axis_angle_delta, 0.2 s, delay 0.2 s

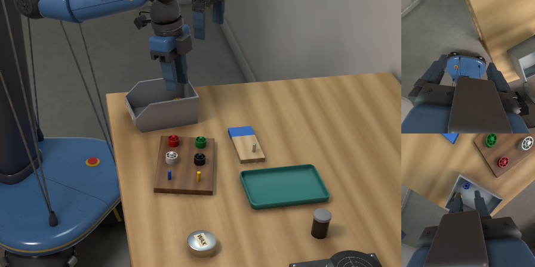R 563 -157 102, 19 -1 -98, -8 -100 0, 30. L 530 74 132, 5 -2 -100, 0 -100 2, 94. Camera 1172 -1301 902, -35 73 -59, 89 45 4

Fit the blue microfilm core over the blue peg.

right position: -0.8 0.6 -0.1; rotation: -0.08 -0.24 0.97 2.7
left position: 0.0 0.0 0.0
